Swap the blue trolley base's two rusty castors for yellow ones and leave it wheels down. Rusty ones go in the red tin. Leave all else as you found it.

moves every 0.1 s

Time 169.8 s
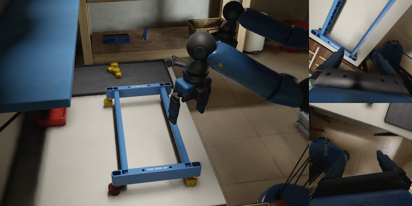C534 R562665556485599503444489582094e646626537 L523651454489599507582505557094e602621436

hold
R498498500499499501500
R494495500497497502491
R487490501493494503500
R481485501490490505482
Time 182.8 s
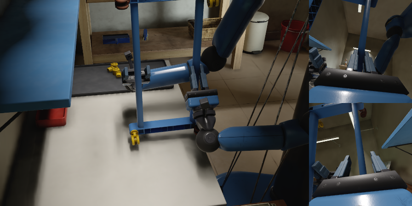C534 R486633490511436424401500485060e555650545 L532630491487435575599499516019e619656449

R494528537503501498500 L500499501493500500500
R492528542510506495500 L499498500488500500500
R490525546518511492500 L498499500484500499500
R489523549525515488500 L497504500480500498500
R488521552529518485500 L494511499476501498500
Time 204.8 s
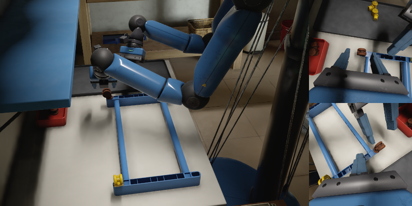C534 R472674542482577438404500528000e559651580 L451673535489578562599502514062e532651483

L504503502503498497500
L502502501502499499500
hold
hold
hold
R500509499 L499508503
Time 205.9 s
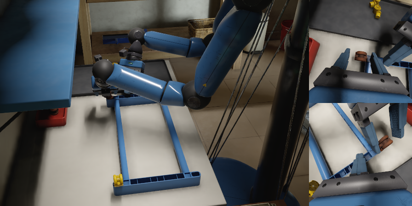C534 R471688540483577438404501528000e561652579 L450686541490577563599500516062e533651484

R500513500 L500507505500500500460
R501513500 L500503502500500500460
R501514500
L498502500500500500460
L498502500500500500463
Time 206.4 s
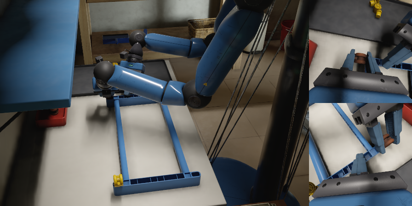C534 R471689540481575437404499528000e561652579 L451687542489576564599501516034e533651484

hold
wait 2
L498499501
L498495501
L498492500
L498488500
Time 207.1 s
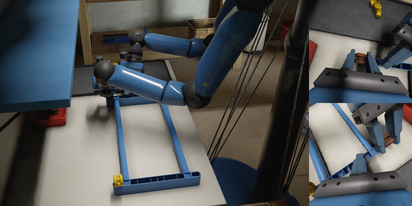C534 R471689540481575437404500528000e561652579 L451687542489577563599501516034e533651484

L498486500
L498486500
L498481499
L500483498
L499488500
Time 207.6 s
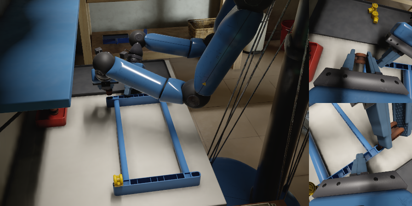C534 R471689540481575437404499528000e561652579 L451678542489576564599501516034e532651484

L498492501
L498495501500500499500
L498499501
hold
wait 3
L497502500
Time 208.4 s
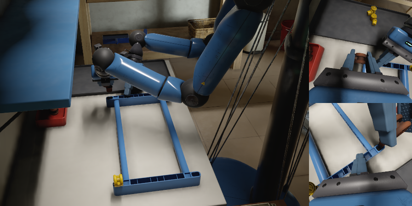C534 R471689540481575437404499528000e561652579 L451675542489576564599500516034e531651485

L496503500
L496503500
hold
hold
R501503501 L495492499499500501500
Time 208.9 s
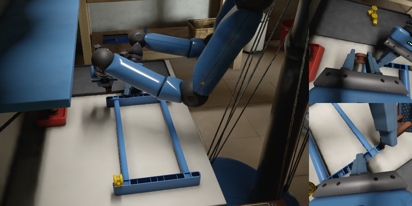C534 R471689540481575437404499528000e561652579 L450675542489576564599500516034e531650485

R502491503 L490484496497499503500
R501474504 L476488489492498508500
R501461507500500500510 L462496481487498514500
R499462518500502500500 L449503475483497519500
R496472531500505500522 L440507470480496522500
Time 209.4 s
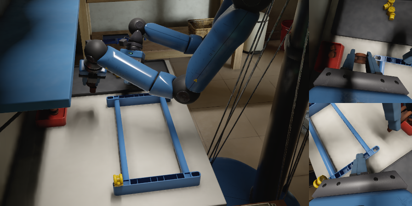C534 R471675545481576438404500529000e559651580 L434672534472583548596523517034e524647486

R491487546500509500500 L437508468478496522500
R488500557499511500532 L438507469477497521500
R487507562499512500500 L444505471478498519500
R487509563499512500514 L453502475481498515500
R488509562500512500500 L466500481486498511500
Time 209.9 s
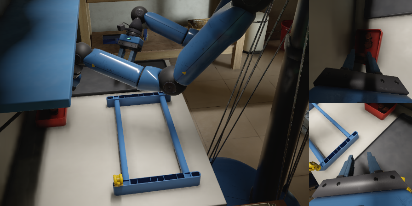C534 R465674575469575442412501548045e558650589 L402675518441580514581559505034e513641489

R488510562500512501500 L478500488491499507500
R488510562500513501500 L490500494496500504500
R488510562500513500500 L497500498
R488509561500513501500
R490508556500512501503
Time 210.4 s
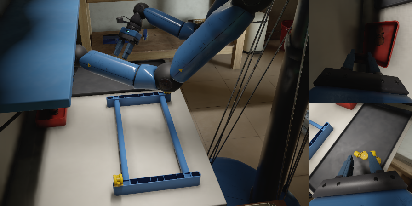C534 R458679609456574450426501567045e554646601 L396675515436576507577564500034e511639490

R493506540501509500500
R496504525501505500500
R498502513501503501500
R499501505
hold
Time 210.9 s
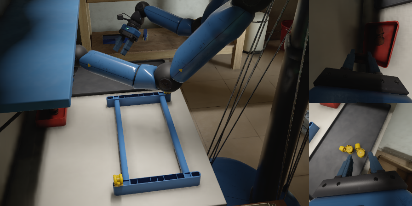C534 R456682623450574455433500574048e552644606 L396675515436577507577564500034e511639490

R500500500
hold
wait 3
L502499500
L503498500
hold
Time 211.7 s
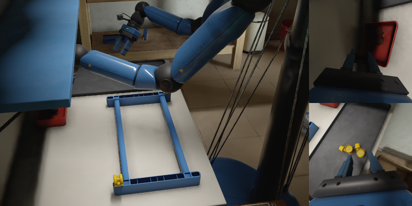C534 R456682623450574455433500574048e552644606 L397674515436576507577564500034e511639490

hold
hold
R497510497 L498507500
R493521493500501500500 L497515501
R491528491 L495523502
R490529490500501500500 L494528503
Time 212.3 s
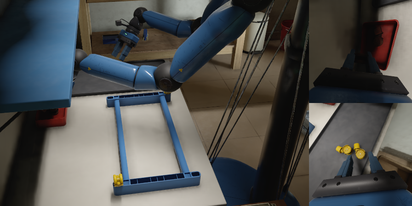C534 R453690620450574455433500574048e551644605 L396681515436577507577564500034e510639490

R490523491 L495527502
R492514493500500500460 L497522501
R497509496500500499460 L499516500
R500509497500500499460 L500512500500500500518
L499507501
